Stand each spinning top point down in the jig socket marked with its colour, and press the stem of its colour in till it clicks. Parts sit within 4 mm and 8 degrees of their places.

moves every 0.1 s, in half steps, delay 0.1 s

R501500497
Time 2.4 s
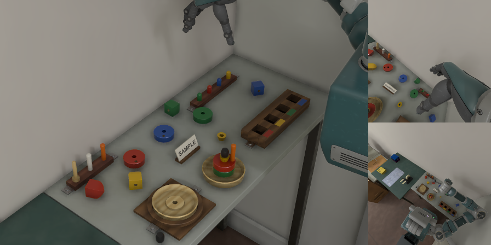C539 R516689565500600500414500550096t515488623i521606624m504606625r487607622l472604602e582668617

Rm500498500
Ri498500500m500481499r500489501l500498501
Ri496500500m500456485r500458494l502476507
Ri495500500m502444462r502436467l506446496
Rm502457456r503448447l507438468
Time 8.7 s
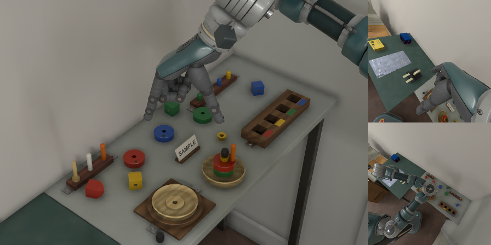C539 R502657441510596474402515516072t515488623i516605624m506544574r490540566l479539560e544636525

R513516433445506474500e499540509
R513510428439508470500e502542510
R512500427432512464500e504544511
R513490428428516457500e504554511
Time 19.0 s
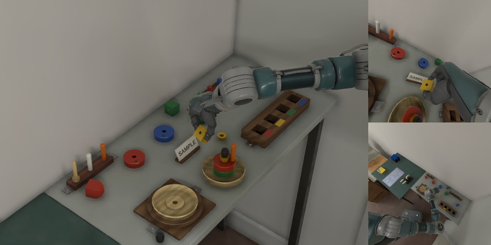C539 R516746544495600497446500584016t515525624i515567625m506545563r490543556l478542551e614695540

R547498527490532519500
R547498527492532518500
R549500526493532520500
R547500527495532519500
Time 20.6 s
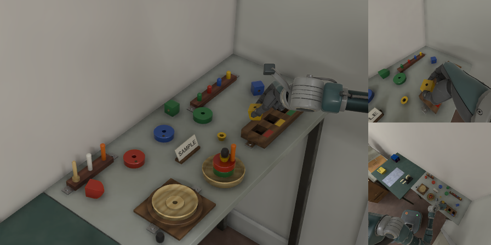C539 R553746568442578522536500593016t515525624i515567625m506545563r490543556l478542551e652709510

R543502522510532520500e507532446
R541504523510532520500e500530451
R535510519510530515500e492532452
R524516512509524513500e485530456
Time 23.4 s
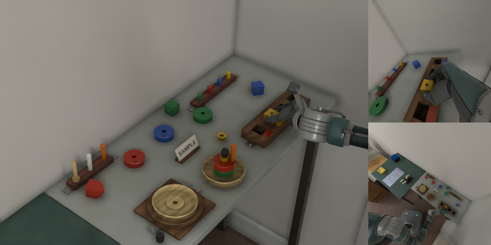C539 R563759575435561546560504580016t515525624i515567625m506545563r490543556l478542551e650720491

hold
Rt500506499i501495499
Rt499500500i500499500
Rt500499500i500501500
Rt500498500i500502500
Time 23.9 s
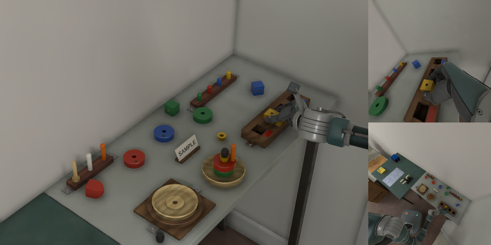C539 R563759575435561546560504580018t514524625i515569625m506545563r490543556l478542551e650720491

Rt500498500i500502500
Rt500497500i500503500
Rt500492500i500508500m500499504r500500503l501498502
Rm500498507r500499504l500499503
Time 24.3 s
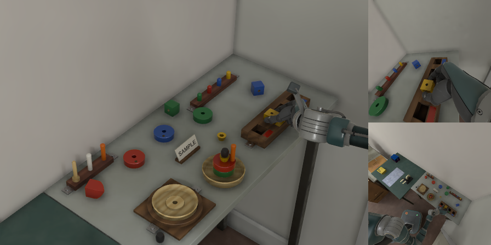C539 R563759575435561546560504580023t514520625i515572625m506544564r490543557l478542551e650720491

Rm500499509r500498507l501498506
Rt501498500i500502500l500499503
Rm500501504r500500503
Rr500500502l500500502
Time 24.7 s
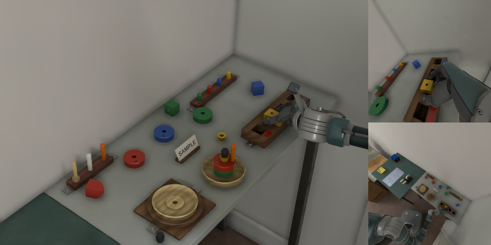C539 R563759575435561546560504580031t515515625i515578625m506543573r490541563l478540556e650720491

R499488498502500499500m500500502r500500502
R499468496504498499500
R490452491505496496500r500500502l500500502e509488518
R474450482502496493500
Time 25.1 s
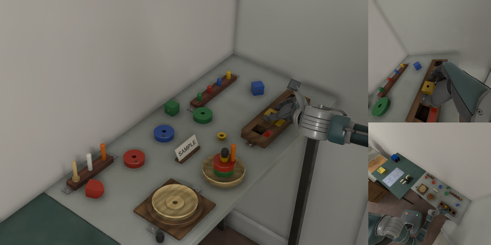C539 R563754575435561546559502580031t515515625i515578625m506543574r490541565l478540558e651719492

R449462473499498492500
R427476460496496491500l501499501e452520525
R412486450494494490500e439524526
R407492448494492490500e430528523
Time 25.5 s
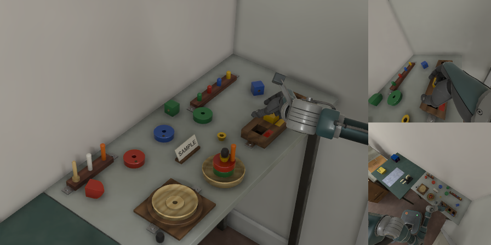C539 R547748566439567542557500582031t515515625i515578625m506543574r490541566l479539560e642722497

R404498447495492491500e420530516
R404498445495492491500e415528513
R404498445494492490500e411524509
R404498445494492490500e408522506
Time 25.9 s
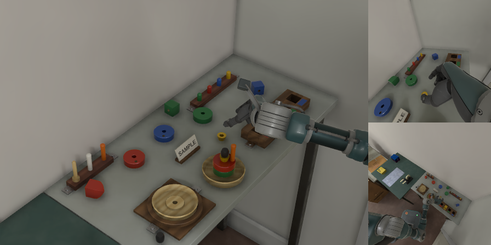C539 R527748555441572536552499586031t515515625i515578625m506543574r490541566l479539560e625728499

R404498447494492490500e406518500
R404498447495492491500e404514496
R406498444495492491500e405510492
R406498444495492491500e403506488
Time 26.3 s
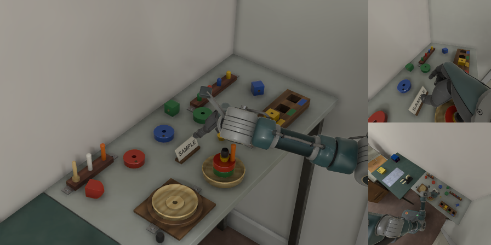C539 R509748545444577531548499588031t515515625i515578625m506543574r490541566l479539560e605732498

R406498446494492490500e402500484
R406498446494492490500e401492482
R406498444494492490500
R406496444495492491500
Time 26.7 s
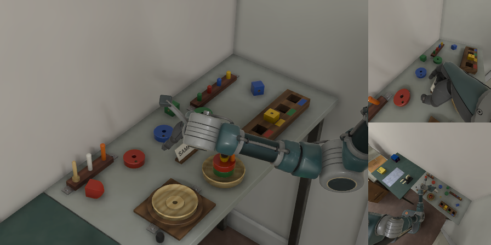C539 R487748532449583524542500591031t515515625i515578625m506543574r490541566l479539560e584730494

R406496446496492491500
R406498444496492491500e405466487
R404498445496492489500e406456495
R405500449494492490500e407452487
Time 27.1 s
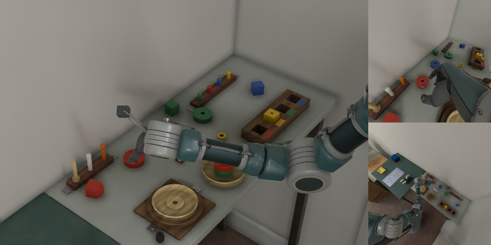C539 R469747523454586519537499593031t515515625i515578625m506543574r490541566l479539560e565724491

R409504447495492491500e409450469
R411512446496492491500
R424518454496492491500
R445522468497494493500
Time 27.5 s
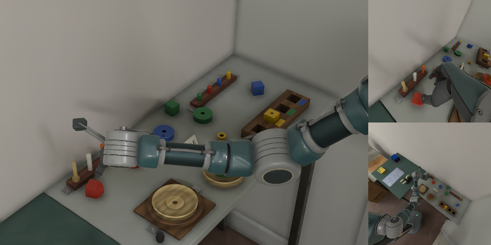C539 R451750512459590514532499595031t515515625i515578625m506543574r490541566l479539560e547713483

R469520480498496494500
R485510489
R496504495
hold
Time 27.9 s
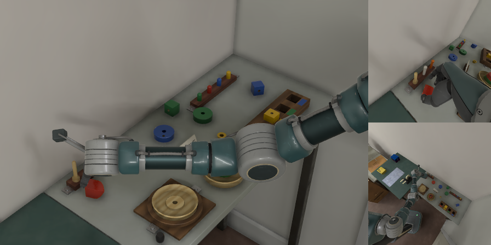C539 R446753510461591513530500595031t515515625i515578625m506543574r490541566l479539560e542708480

hold
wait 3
R506498498
hold
hold
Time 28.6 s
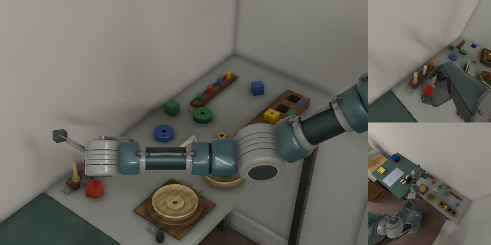C539 R447753510461591513530500595031t515515625i515578625m506543574r490541566l479539560e542709480

hold
R503520497498498501500t500503500i500498500
R505540496t500505499i501497500r500500499l500500499
R505548496498498501500t500502500i500499500r500499500
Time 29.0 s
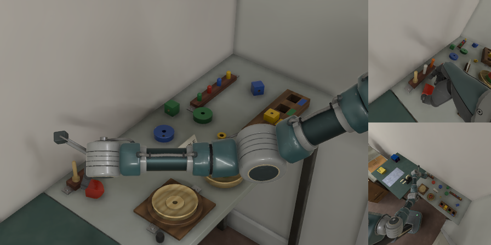C539 R447757509461591511530501596028t515517624i515576625m506543574r490541566l479539560e542709480

R503538497t500503500i500497500
R501524497t500499500i500500501
R502510499
R502500499i500501500
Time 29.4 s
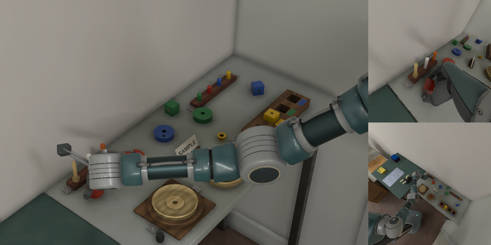C539 R447763509461591511529501596027t515518624i515576626m506543574r490540566l479539559e542709479

R504500499
hold
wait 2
Rt500505500i500495500
hold
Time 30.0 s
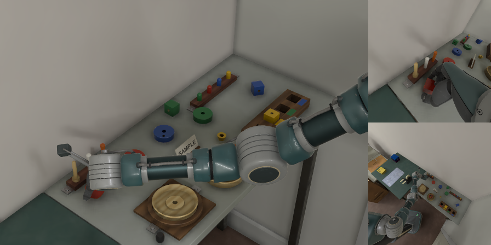C539 R447763509461591511529501596026t515518624i515575625m506543574r490540566l479539559e542709479

Ri500495500
Rt500504500i500495500
Ri500495500
Rt500503500i500495500
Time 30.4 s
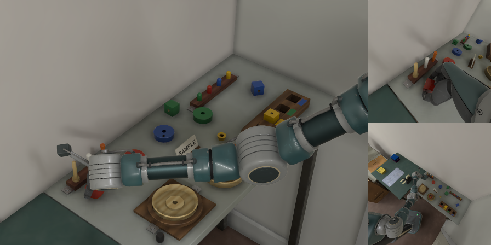C539 R447763509461591511529501596017t515524624i515568626m506543574r490540566l479539559e542709479

Rt500499500i500499500
Rt500504499i500496499m500500499r500501499
Rt500509498i501492498m500500497r500500497l500501498
Rt501512497i502489497l501500497
R502494499t501511498m500500497r500500497l501501497
